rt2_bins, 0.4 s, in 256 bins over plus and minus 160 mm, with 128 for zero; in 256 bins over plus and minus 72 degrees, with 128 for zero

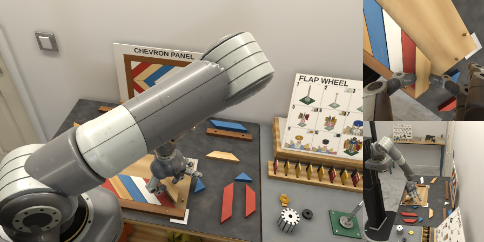R 435 -75 910, 7 -4 -100, 84 -53 8, 27, tips 0 -28 158, 30 111 168, 0 22 161, -30 112 168. Base. Camera -117 -325 1794, 68 26 -69, 38 -92 3

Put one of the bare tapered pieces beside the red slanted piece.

0 129 127 124 128 128 128 235 128 128 128 128 128 128 128 128 128 128 128 128 128 128 128
